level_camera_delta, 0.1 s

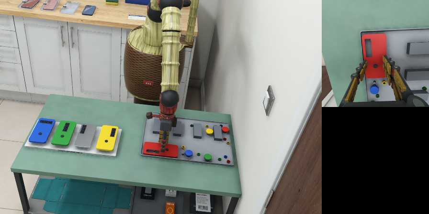R 119 1168 1193, 0 100 0, 7 0 100, 50. Base. Camera 1220, 6 62 78, 100 -9 0

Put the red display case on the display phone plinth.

R500506499 B500500500
